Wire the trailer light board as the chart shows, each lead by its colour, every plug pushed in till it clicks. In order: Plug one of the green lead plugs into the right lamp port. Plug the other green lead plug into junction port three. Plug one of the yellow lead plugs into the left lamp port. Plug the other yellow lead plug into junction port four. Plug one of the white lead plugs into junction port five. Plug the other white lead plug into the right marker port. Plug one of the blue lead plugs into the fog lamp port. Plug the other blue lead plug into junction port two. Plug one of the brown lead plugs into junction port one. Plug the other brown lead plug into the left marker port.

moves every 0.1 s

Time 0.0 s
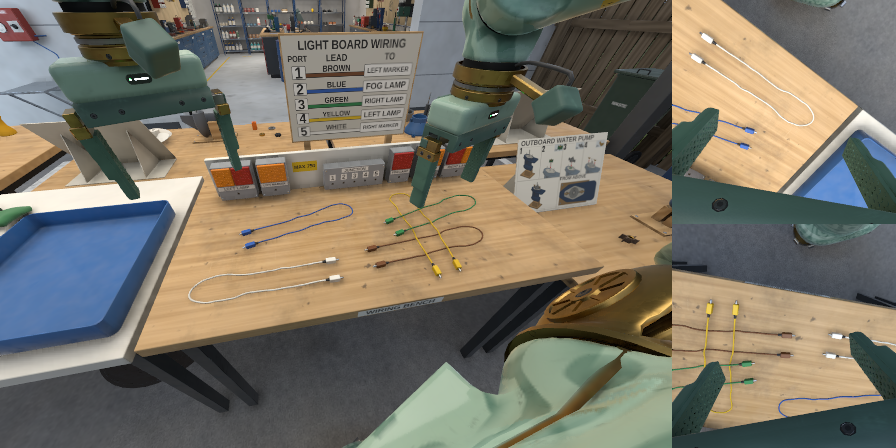C543 R545554327500600501417500445110e602484284 L457545317501600499416500445110e422505256 E466543

hold
B501498498
B504491494
R501500500 L501500500 B508482488
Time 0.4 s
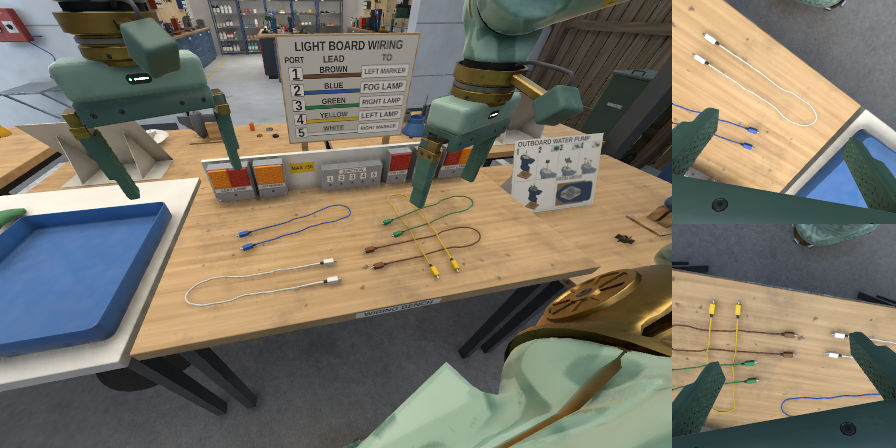C543 R546554327500600501417500445110e603484285 L458545317501600500416501445110e423505256 E466543

B512474482
B516466475
B519458470
R501500501 B521452466
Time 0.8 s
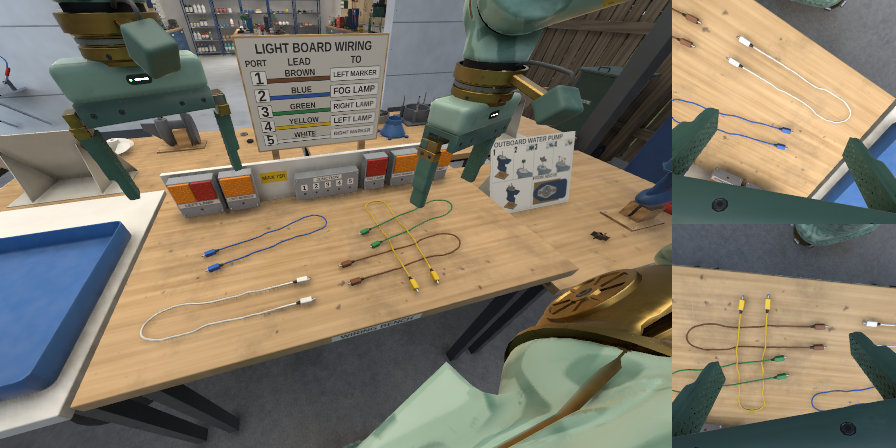C543 R546554327500600501417500445110e601484283 L458545317501600500416500445110e420505252 E466543

B523446463
B525443460
B526441459
B526440458
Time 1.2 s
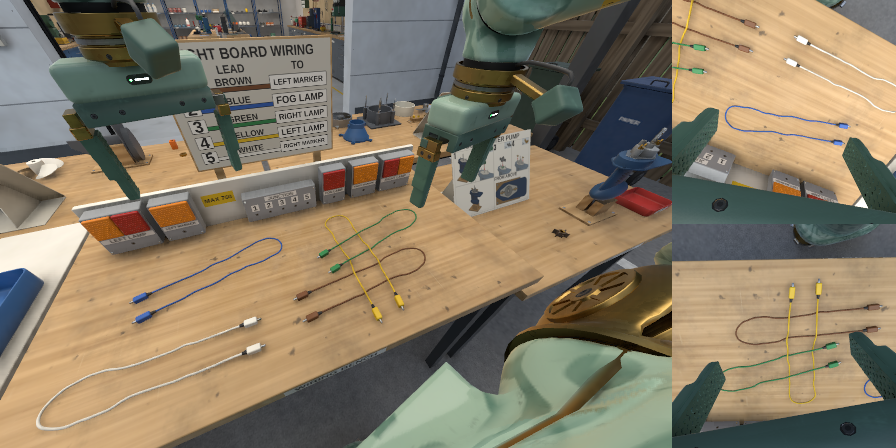C543 R545554327500600500417500445110e600484282 L458545317501600499416500445110e420505251 E466543

B526440458
B525442459
B523446462
B521452467
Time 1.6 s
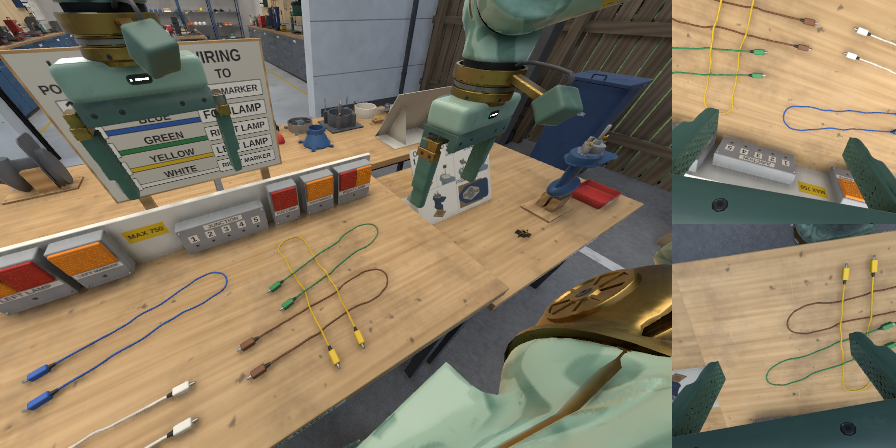C543 R545554327500600500417500445110e602484283 L458545317501600499416500445110e422505255 E466543

B519458471
L499499499 B516466476
B512474481
B508483488
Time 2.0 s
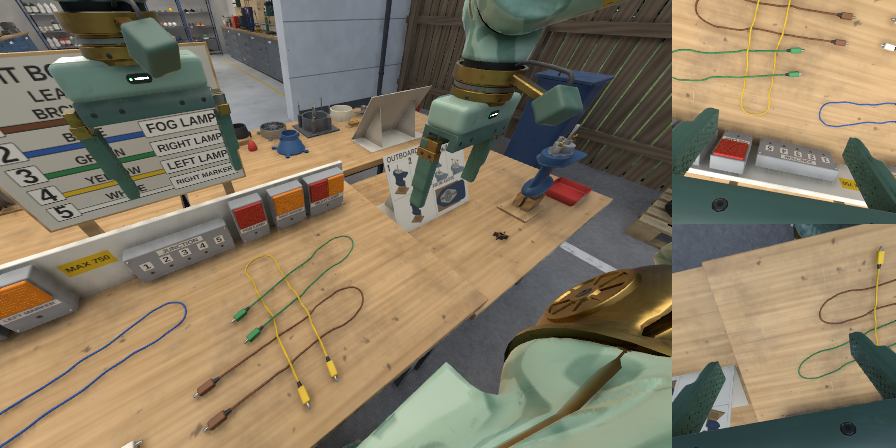C543 R545554327500600500417500445110e601484283 L457545317500600499416500445110e421505254 E466543

B504491494
hold
hold
hold
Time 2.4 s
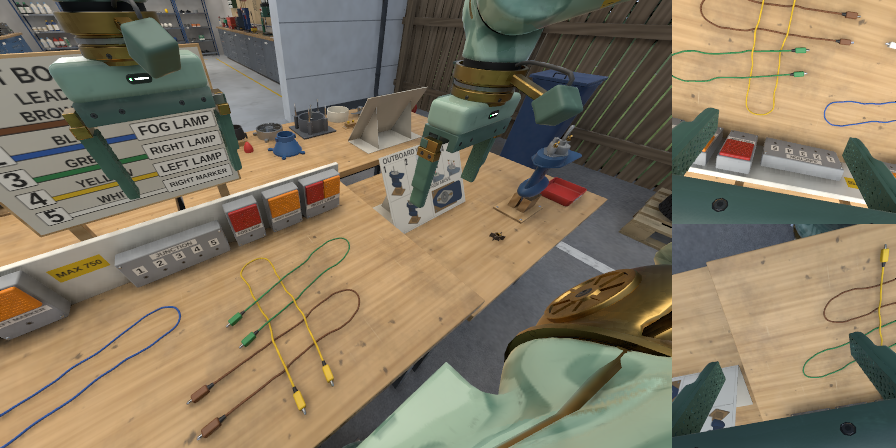C543 R545554327500600501417500445110e602484284 L458545317501600499416500445110e422505256 E466543

hold
E501500
E514505
E542513
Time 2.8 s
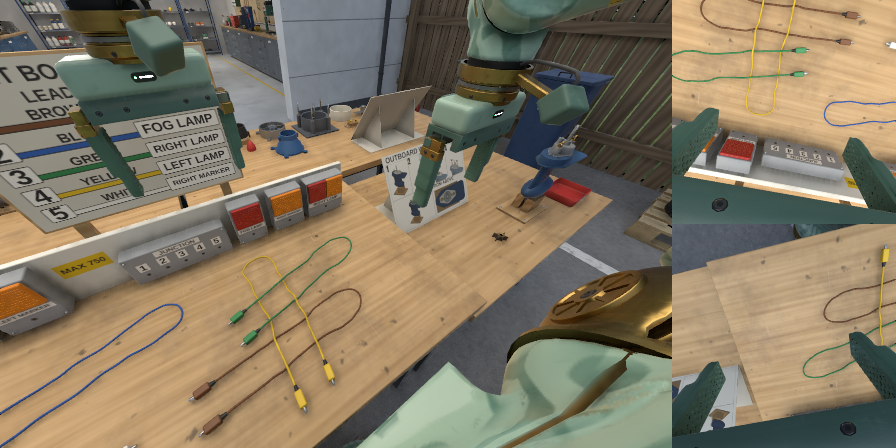C543 R548554326500600500415500447110e604484282 L460545318501600499415500447110e423505258 E468543

E575524
E601532
E608534
E595530
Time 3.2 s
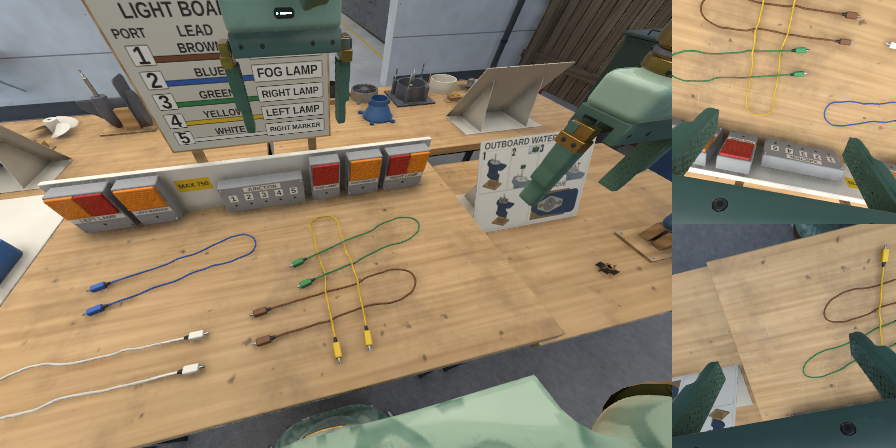C551 R581552303500600501401500484110e616482240 L497542330500600499401500484110e439502288 E491550

E563520
hold
hold
hold
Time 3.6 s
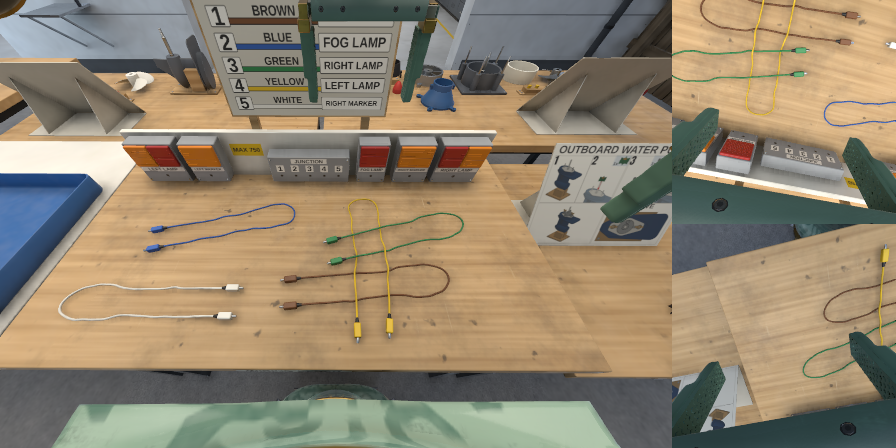C553 R591551290500600501400500500110e615481223 L513541330500600499400500500110e449501299 E500553

hold
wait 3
R500504500e505509502 L500504500e500501499
R500512501e507518504 L500513501e499505500
R500521501499500500500e508526505 L500522502499500500500e498512502
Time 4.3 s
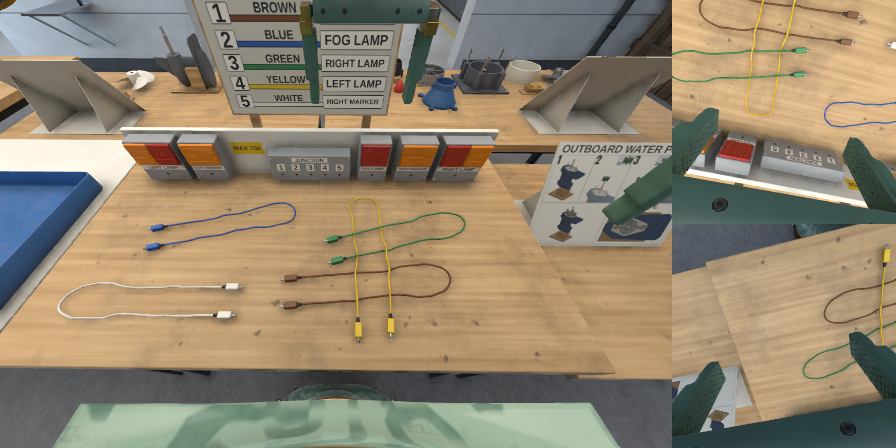C553 R592551289500600501400500500110e617483223 L513542330500600499400500500110e450501299 E500553

R500526501e509530505 L500527502e497516504
R499525501e510532504 L499525500e496517505
R499523500e512535503 L500522499e496518505
R499521499e518543505 L500520498e497519506
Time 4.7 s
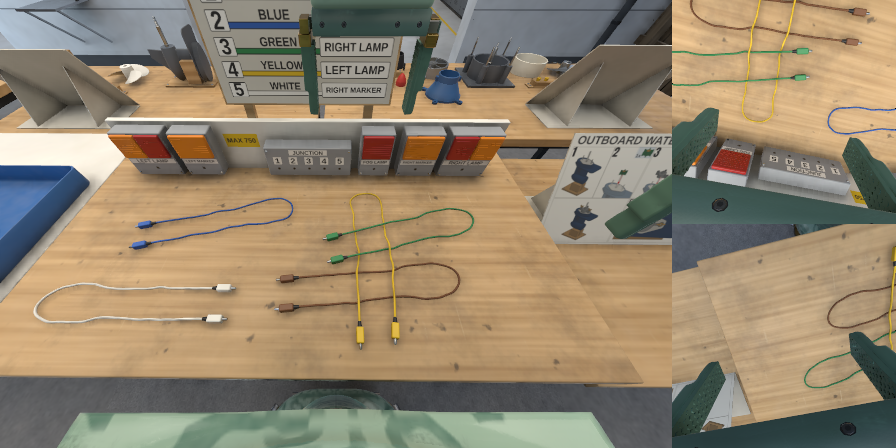C554 R592552286500600500400500500110e621488221 L513544327500600498400500500110e448499296 E500553

R501520499501500500500e520547505 L500519498e497519506
R501516501e511536503 L500514498e497516505
R500509500e501518502 L500506498501500500500e498509502
L499500498
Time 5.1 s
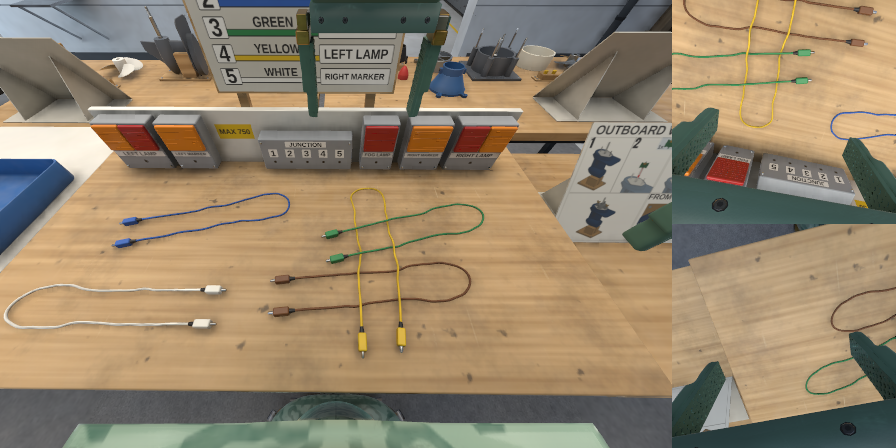C554 R592551281500600501400500500110e626493217 L513541321500600499400500501110e447496294 E500553

R500499499
hold
hold
hold
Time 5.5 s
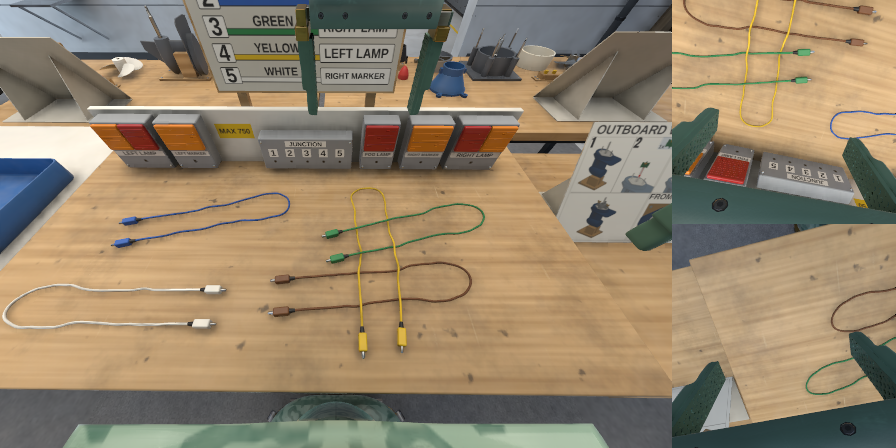C554 R592550281500600501400500500110e626493217 L513541321500600499400500501110e447496294 E500553

hold
hold
hold
hold
L490503496500500500497
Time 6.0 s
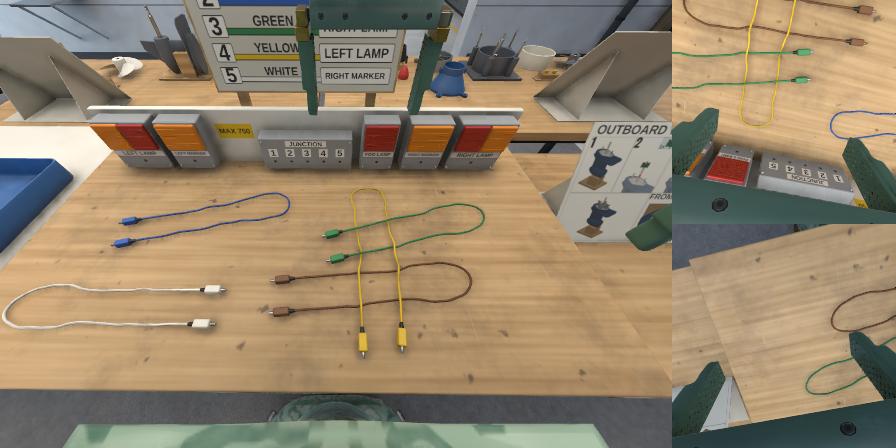C554 R592551281500600501400500500110e626493217 L513541321500600499400500501110e447496294 E500553

L479506493501501500491
L466510490
L457513487501502500493
L451516485501502500500
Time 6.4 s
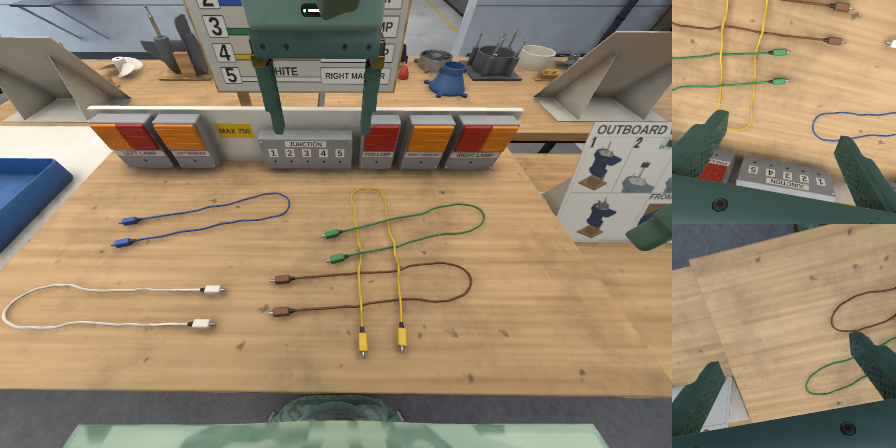C554 R592551281500600501400500500110e626493217 L498546317501600501400501503094e432497293 E500553

L448516484501503500493
L447517484501503501500
L447517484501502501493e448517485
L447517484501502501500
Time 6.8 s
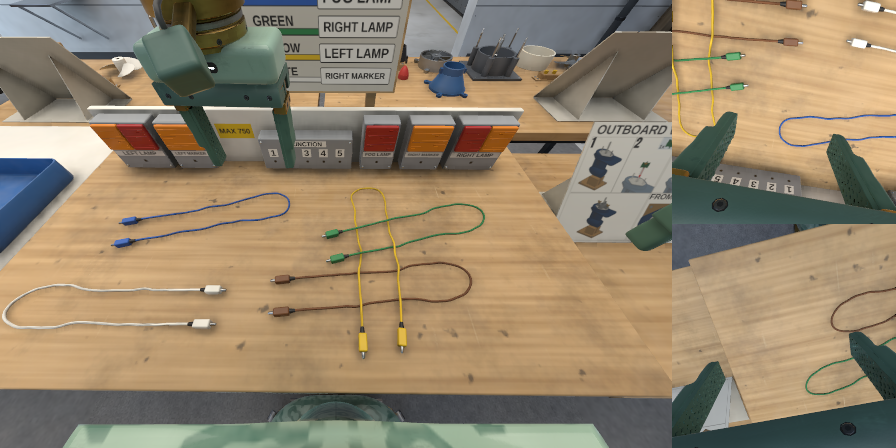C554 R592551281500600501400500500110e626493217 L476553310501600504400501506080e409502288 E500553

L447516484502502500493
L448516484501502500500
L447517484501502501493
L447517484501503501500
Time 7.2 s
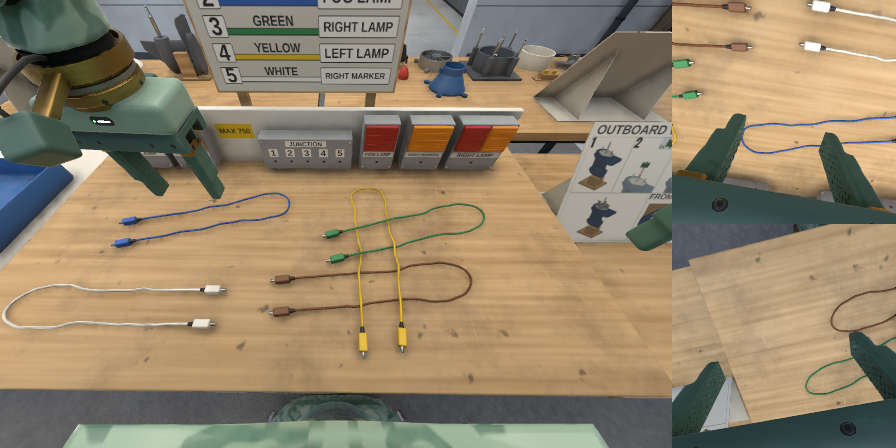C554 R592551281500600501400500500110e626493217 L454560304502600507400501509066e388511276 E500553

L447517484501503501493
L447516484501502501500
L447517484501502501493
L448517484501502501500
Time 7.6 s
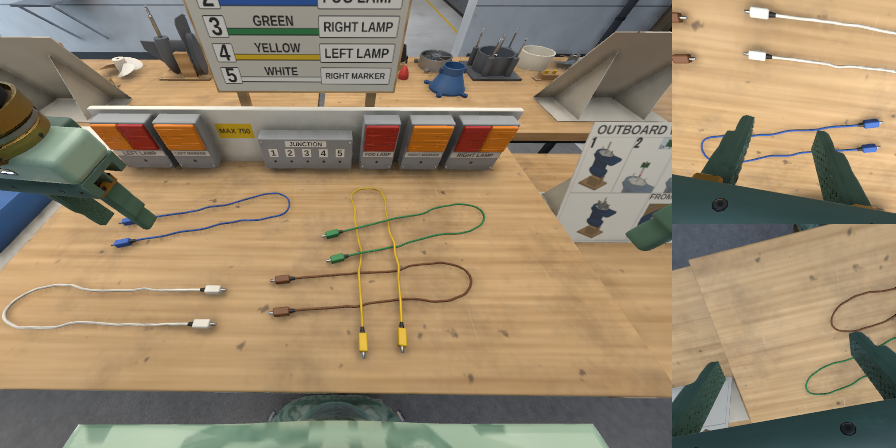C554 R592551281500600501400500500110e626493217 L433567298502600509401501513052e373524257 E500553

L448517484502503501493
L447516484
L447516484501502501493
L447517484501502500500
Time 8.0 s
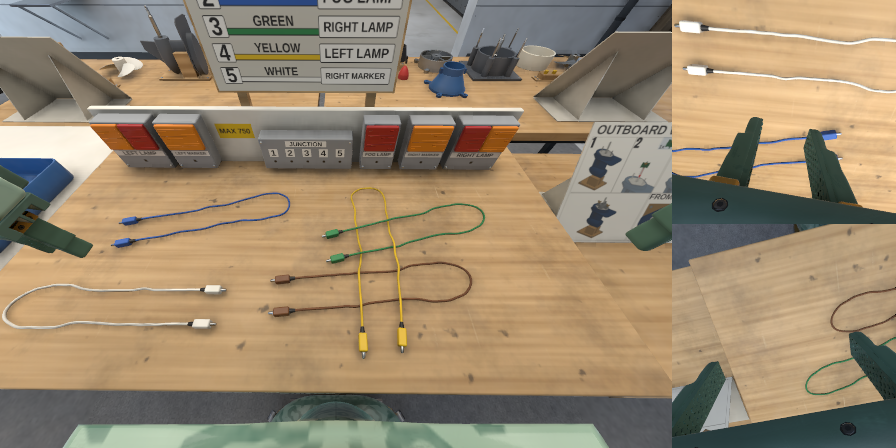C554 R592551281500600501400500500110e626493217 L411574291503599512401501516038e366538234 E500553

L447517484502503500494
L449516485e506526455
L455514487501502501500e507523465
L465511490e506516475
